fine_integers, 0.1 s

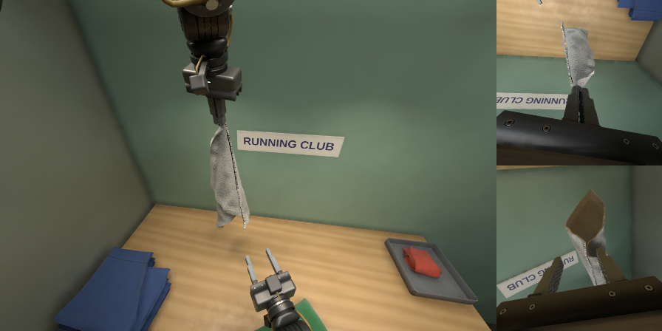R 435 -32 1118, 94 34 0, -34 94 0, 57. L 575 71 1502, 31 0 -95, 30 95 9, 4. Base. Head 0 34. Camera 138 0 1660, 82 0 -57, 0 -100 0
43483,-3238,111838,-2667,15530,2740,5694,57477,7058,150173,4540,27969,641,383,0,0,0,-17,6007

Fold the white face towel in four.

43505,-2812,112842,-2412,15568,2458,5694,57511,7083,150165,3129,28146,436,517,0,-1,-3,-17,6016
